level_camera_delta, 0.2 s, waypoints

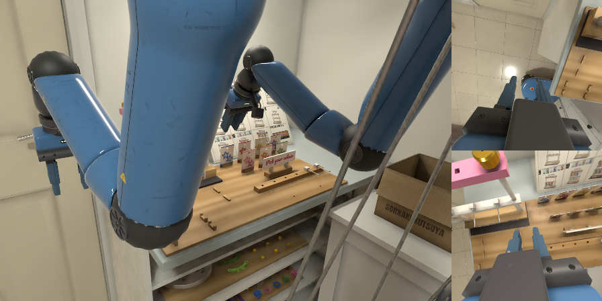R 19 271 874, -28 87 41, 83 0 56, 26. L -308 303 558, -8 99 9, 82 2 57, 42. Base. Camera 483, 1 37 93, 100 -2 0

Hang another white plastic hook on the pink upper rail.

R547524515500499500500 L500500500 B500500500
